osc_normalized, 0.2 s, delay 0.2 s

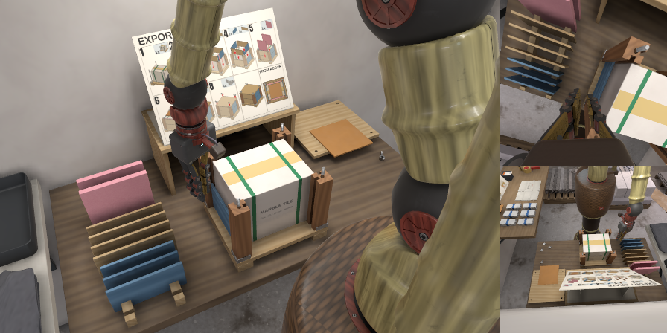R 559 -9 235, 1 -1 -100, 10 -99 1, 13. Base. Camera -40 346 917, 57 -48 -67, -67 -75 -3

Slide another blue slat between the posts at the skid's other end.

[-0.025, 0.324, -0.140, -0.001, -0.002, 0.485, 0.68, 0.000, 0.000, 0.000]
